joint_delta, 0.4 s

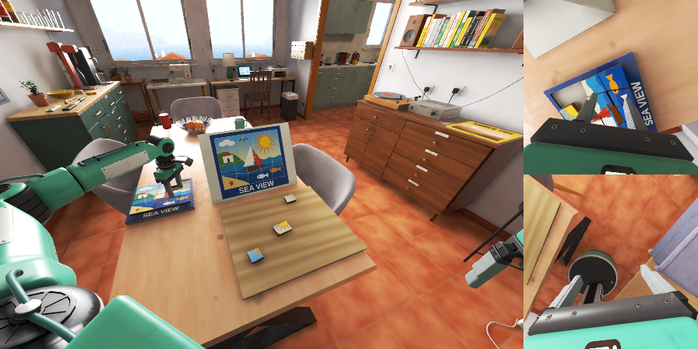R joints 101 65 -79 128 -73 103 -115, 424 -285 253, 0 0 -100, 0 -100 0, 110. L joints 59 78 -60 86 83 -89 -73, 535 619 71, 0 1 -100, -98 -18 0, 50. Torso joints 532. Base. Camera 134 37 580, 74 34 -58, 41 -91 0

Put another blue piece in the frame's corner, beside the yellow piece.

R500500500500499500500500 L468544498685514517331500 B500500500
